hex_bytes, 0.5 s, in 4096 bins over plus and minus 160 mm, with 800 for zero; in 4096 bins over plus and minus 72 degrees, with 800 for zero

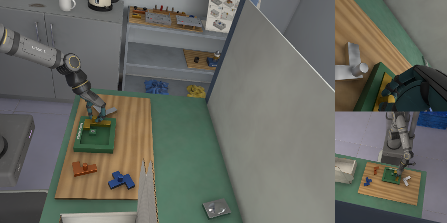R -150 685 700, -6 99 -16, 98 3 -21, 9, tips 12 27 104, 20 48 105, 4 50 105. Camera 739, 12 65 75, 98 -18 0

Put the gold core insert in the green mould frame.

800806811800800800FFF7E67F5802800800800800800800
